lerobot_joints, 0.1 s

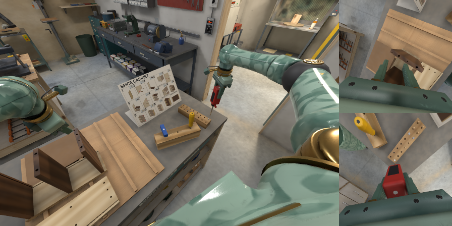R joints 83 66 -90 62 119 -97 -44, 466 -565 1120, 0 -1 -100, 94 -34 1, 42. L joints 84 33 -83 96 94 -99 27, 545 143 1184, 39 -1 -92, -85 -41 -35, 40. Torso joints 514. Base. Head -30 45. Camera 93 -41 1555, 61 -35 -71, -50 -87 0
{"right_j1.pos": 83.0, "right_j2.pos": 65.6, "right_j3.pos": -90.3, "right_j4.pos": 62.0, "right_j5.pos": 119.4, "right_j6.pos": -97.2, "right_j7.pos": -44.3, "right_grip.pos": 38, "left_j1.pos": 83.6, "left_j2.pos": 33.0, "left_j3.pos": -82.7, "left_j4.pos": 95.8, "left_j5.pos": 94.3, "left_j6.pos": -99.0, "left_j7.pos": 27.0, "left_grip.pos": 36, "t1.pos": 514.3, "forward.pos": 0.0, "left.pos": 0.0, "turn_left.pos": 0.0, "pan.pos": -30.1, "tilt.pos": 45.0}

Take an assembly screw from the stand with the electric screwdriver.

{"right_j1.pos": 83.1, "right_j2.pos": 65.7, "right_j3.pos": -90.3, "right_j4.pos": 62.4, "right_j5.pos": 119.4, "right_j6.pos": -97.4, "right_j7.pos": -43.9, "right_grip.pos": 1, "left_j1.pos": 83.6, "left_j2.pos": 33.0, "left_j3.pos": -82.7, "left_j4.pos": 95.9, "left_j5.pos": 94.3, "left_j6.pos": -99.0, "left_j7.pos": 27.0, "left_grip.pos": 36, "t1.pos": 514.4, "forward.pos": 0.0, "left.pos": -0.1, "turn_left.pos": 0.0, "pan.pos": -29.9, "tilt.pos": 45.0}
